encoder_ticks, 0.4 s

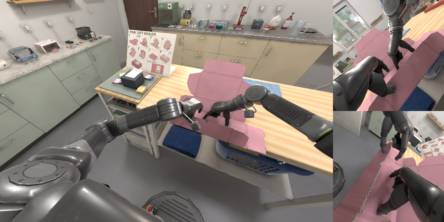R joints 83 24 -88 68 114 -61 -51, 536 -34 863, -8 2 -100, 6 100 1, 71, tips 15 -13 122, 15 102 125, 6 43 74, -10 40 66, -21 39 60. L joints 46 35 -50 123 23 -72 41, 488 65 916, 31 -14 -94, -86 39 -34, 28, tips 15 -17 124, 15 -77 125, 6 -44 75, -10 -40 66, -22 -39 59. Torso joints 265. Base. Head 24 44. Camera 96 34 1354, 61 29 -74, 41 -91 -3
2996,2320,1043,2819,3344,1355,1472,71,15,-13,122,15,102,125,6,43,74,-10,40,66,-21,39,60,2568,2442,1479,3450,2306,1233,2517,28,15,-17,124,15,-77,125,6,-44,75,-10,-40,66,-22,-39,59,265,0,0,2048,2322,2549

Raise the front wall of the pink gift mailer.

2988,2319,1040,2814,3343,1355,1465,55,14,-7,123,17,92,127,6,43,74,-10,40,66,-21,39,60,2574,2431,1474,3403,2311,1259,2498,13,15,-25,123,15,-77,125,6,-43,75,-10,-40,66,-21,-40,59,265,0,0,2048,2322,2549
